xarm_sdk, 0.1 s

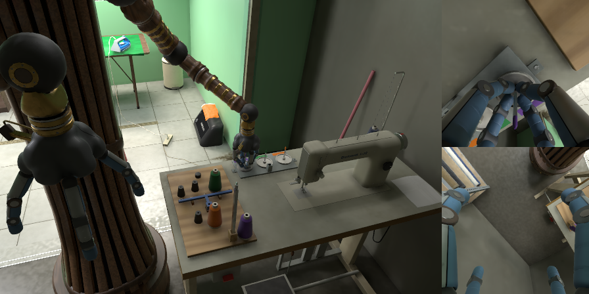R 678 -2 553, 0 0 -100, 0 100 0, 195, tips 0 -110 179, 109 0 179, 0 109 179, -109 0 179. L 163 698 30, 1 1 -100, -11 -99 -1, 12, tips 0 15 180, 15 1 180, 0 -17 180, -18 0 179. Base. Camera 1165 37 1010, -71 37 -60, 45 89 3
right.set_servo_cartesian([678.3, -2.3, 552.7, -179.9, -0.1, 180.0])
right.set_gripper_position(850)
right.move_thumb(0.0, -109.6, 178.9)
right.move_index(109.4, 0.0, 179.0)
right.move_middle(0.0, 109.4, 179.0)
right.move_ring(-109.4, 0.0, 179.0)
left.set_servo_cartesian([163.1, 697.7, 30.3, -179.6, -0.3, -6.1])
left.set_gripper_position(53)
left.move_thumb(0.0, 15.0, 179.8)
left.move_index(15.3, 0.6, 179.9)
left.move_middle(-0.3, -16.9, 179.9)
left.move_ring(-17.5, -0.2, 178.7)
base.move(0.0, 0.0, 0.0)

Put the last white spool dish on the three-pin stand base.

right.set_servo_cartesian([678.4, -2.0, 552.9, -179.9, -0.1, 180.0])
left.set_servo_cartesian([163.9, 697.8, 35.1, -179.7, -0.3, -6.1])
left.set_gripper_position(67)
left.move_thumb(0.0, 16.9, 179.3)
left.move_index(17.3, 0.5, 179.4)
left.move_middle(-0.3, -18.8, 179.4)
left.move_ring(-19.4, -0.2, 178.2)
